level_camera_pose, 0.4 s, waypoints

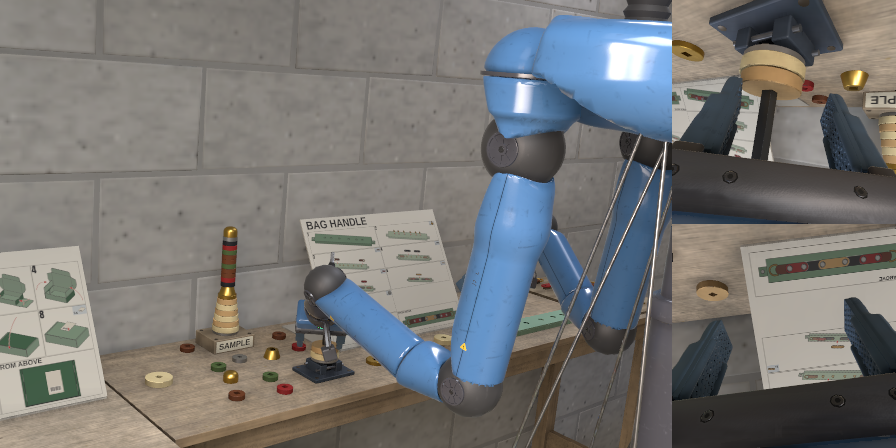R 370 492 1852, -48 74 47, -70 0 -71, 94. L 10 544 1518, -1 70 72, -100 0 -1, 66. Base. Camera 622, 2 20 98, 100 -8 0
R593623713452574547430500429094 L503636630499570572400500499066 B500500500

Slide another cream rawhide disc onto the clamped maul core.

L467633614484570570403500477063
